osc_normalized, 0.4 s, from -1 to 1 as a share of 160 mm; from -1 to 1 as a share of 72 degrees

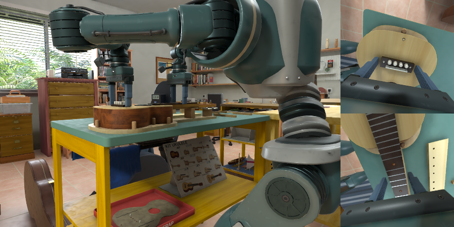R 431 -45 930, 0 1 -100, 100 -2 0, 57. L 438 241 931, 0 0 -100, 100 -2 0, 97. Base. Camera -274 669 962, 73 -68 -8, -68 -73 0

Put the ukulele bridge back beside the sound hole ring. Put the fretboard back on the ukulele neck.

[0.004, -0.004, 0.114, 0.000, 0.000, 0.000, -0.04, 0.000, 0.001, 0.116, 0.000, 0.000, 0.000, -0.77, 0.000, 0.000, 0.000]
